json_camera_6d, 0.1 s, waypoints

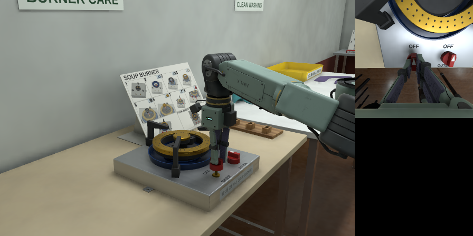R 108 105 870, 1 95 31, 62 -25 75, 11. Base. Camera 479, -1 -95 -31
{"arm": {"position": [0.108, 0.105, 0.870], "rotation": [-0.787, -0.183, 0.589, 0.617, -0.253, 0.745], "gripper": 0.011}, "base": [0.000, 0.000, 0.000]}

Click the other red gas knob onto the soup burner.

{"arm": {"position": [0.108, 0.113, 0.873], "rotation": [-0.796, -0.183, 0.577, 0.605, -0.250, 0.756], "gripper": 0.000}, "base": [0.000, 0.000, 0.000]}
